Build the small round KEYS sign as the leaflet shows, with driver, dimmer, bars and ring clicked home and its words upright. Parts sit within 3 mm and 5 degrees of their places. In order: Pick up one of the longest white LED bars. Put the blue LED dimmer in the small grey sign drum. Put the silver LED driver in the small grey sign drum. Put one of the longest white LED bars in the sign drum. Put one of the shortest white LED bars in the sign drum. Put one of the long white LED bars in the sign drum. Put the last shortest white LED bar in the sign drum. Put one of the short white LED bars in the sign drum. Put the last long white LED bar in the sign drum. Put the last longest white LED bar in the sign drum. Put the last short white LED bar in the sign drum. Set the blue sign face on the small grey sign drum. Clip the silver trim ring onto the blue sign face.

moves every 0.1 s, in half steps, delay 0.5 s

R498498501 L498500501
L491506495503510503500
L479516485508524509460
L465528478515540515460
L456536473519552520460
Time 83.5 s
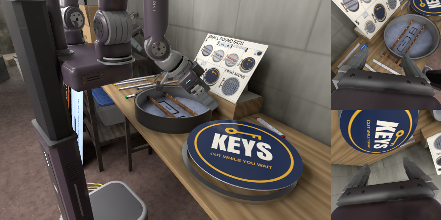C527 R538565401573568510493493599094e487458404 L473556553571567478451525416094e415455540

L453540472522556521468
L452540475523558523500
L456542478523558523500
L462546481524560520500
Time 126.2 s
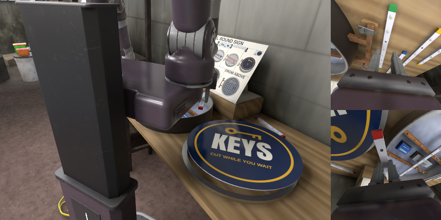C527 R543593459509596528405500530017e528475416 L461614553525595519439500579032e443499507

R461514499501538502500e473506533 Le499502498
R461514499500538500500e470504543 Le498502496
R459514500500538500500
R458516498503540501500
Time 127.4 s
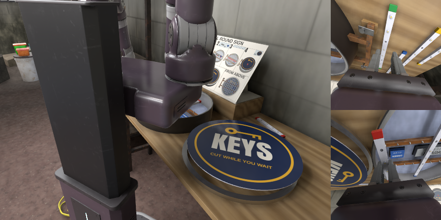C527 R523601460526595516444501583017e511480429 L461614553525595519439500579032e443499507

hold
hold
hold
hold
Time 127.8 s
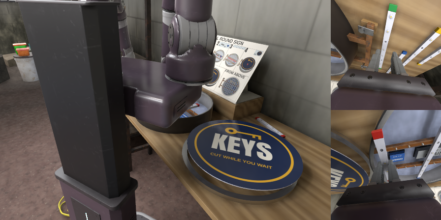C527 R521605460526595515449500586017e509483432 L461614553525595519439500579032e443499507

hold
R502500495 L503496497
hold
L503496497
R501498497
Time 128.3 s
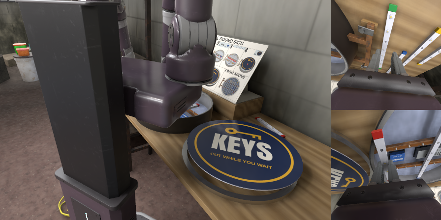C527 R521605460526595515449500586017e509483432 L461614553525595519439500579032e443499507

hold
R506500499
R524504510
R541508520503502501500
R545516524 L501498497
R539524520
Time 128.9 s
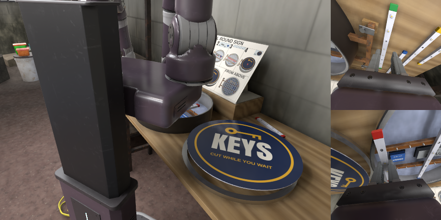C527 R521605460526595515449500586017e509484432 L462614553525595519439500579032e443499507

R522532510
R507536501
R501532497
R501524497
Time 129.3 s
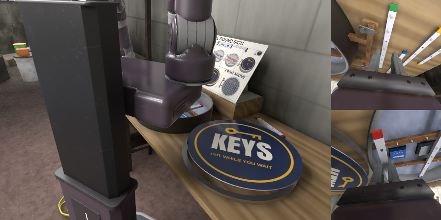C527 R527607463526595516449500586017e513485433 L462614553525595519439500579032e443499507

R501520497
R500522496e501520508
R499522498e499520513
R499520498
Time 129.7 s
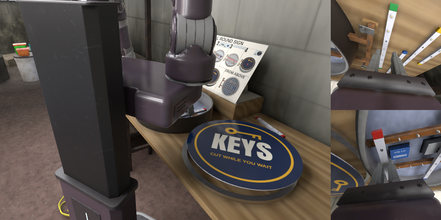C527 R531614465526595516450500586017e516492436 L462614553525595519439500579032e443499507

R501516497
hold
hold
hold
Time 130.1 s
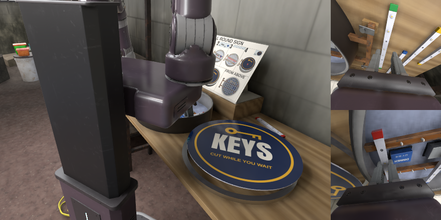C527 R531619465526595516449499586017e516497436 L462614553525595519439500579032e443499507

R501506497 L523516512
R503500497500500500510 L541536524
R503498497 L546548526499502503500
R501492497 L537550521
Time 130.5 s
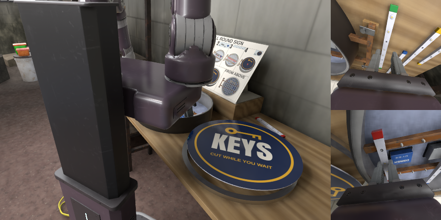C527 R531619465526595516449499586017e516498438 L462614553525595519439500579032e443499507

R500466496 L524548511
R502436495 L512542503
R519418494500494500500 L504524500
R541416494500484500513 L502508499502500499468
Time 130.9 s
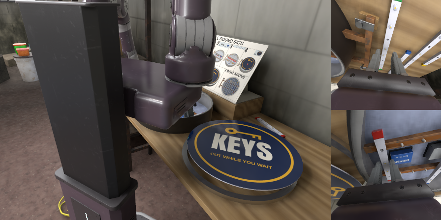C527 R531619465526595516449499586027e516497438 L467619557525595518439500579032e446504508

R568428491500474500500
R587442489497468499500 L502496499
R595452488497464499500 L502470499
R597456489499462498500 L504438494
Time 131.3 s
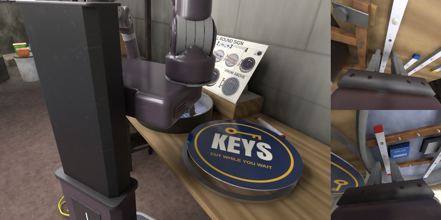C527 R532611465526595517449499586027e516491436 L471629559524595518440500580032e449515511

R600460486499462498500 L511416474
R601468481499462498500 L520410450500502500500
R599478482500462500500 L529412436
R598488485500462500500 L534420427e522410460
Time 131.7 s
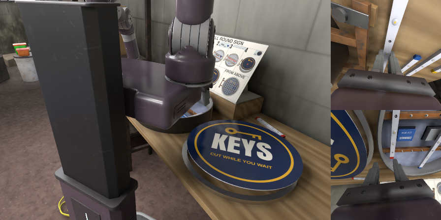C527 R546596463522595521433499574040e526477429 L471629559524595518440500580017e449516510

R597496487499462498500 L535424424498504501500e522416456
R597502487501464497500 L534426422e520420450
R594510486501464497500e566532492 L537434417497504499500e520430444
R591516485499462498500 L540444409497504499500e523438440
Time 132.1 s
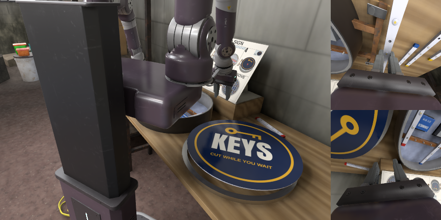C527 R567589461515595526415499553040e539472421 L474612553524595519440499580017e451501507

R593528484499462498500 L544458405499504498500
R596540485501464497500 L545470401499506498500
R594550486501466497500 L544484399
R588556487499466498500 L545498396497504499500
